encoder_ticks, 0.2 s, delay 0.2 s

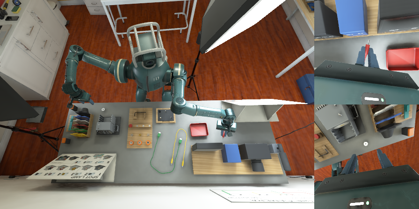R joints 4 123 13 106 127 -96 21, 340 -396 238, 0 -1 -100, 0 -100 1, 60. L joints 113 -4 95 97 89 74 75, 425 564 131, 34 18 -92, -15 -96 -24, 10. Torso joints 254. Base. Camera 669 178 1143, -38 -9 -92, -13 99 -4
2095,3450,2199,3256,3490,956,2285,60,3329,2000,3134,3150,3058,2890,2896,10,254,0,0,2048

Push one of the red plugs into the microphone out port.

2095,3451,2200,3256,3491,957,2286,60,3329,2002,3134,3149,3059,2889,2896,0,254,2,14,2054
